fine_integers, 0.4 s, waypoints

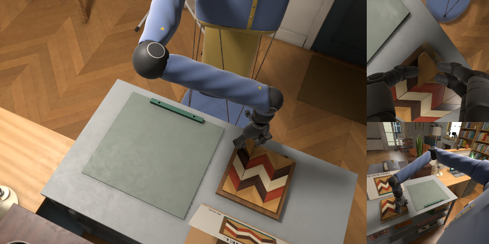R 617 138 63, 1 -1 -100, -51 86 -1, 36, tips 0 -31 159, 15 28 160, -15 27 160. Camera 1303 -52 1411, -48 -7 -88, -18 98 2
61722,13841,6296,-8212,30288,-166,3580,0,-3091,15885,1517,2810,16025,-1517,2669,16018

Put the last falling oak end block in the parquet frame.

61697,13937,6134,-8241,30242,-119,2101,0,-2536,15650,1517,2244,15800,-1517,2257,15861
